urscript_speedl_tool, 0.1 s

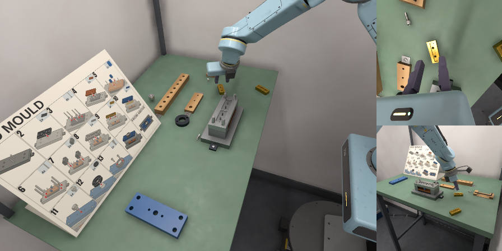R 114 509 740, -3 94 34, 100 0 9, 31. Camera 570, -5 71 70, 100 6 0

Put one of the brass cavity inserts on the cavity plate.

speedl(in_tool([0.000, 0.006, 0.033, 0.00, 0.00, 0.00]), a=5)
rq_move(145)
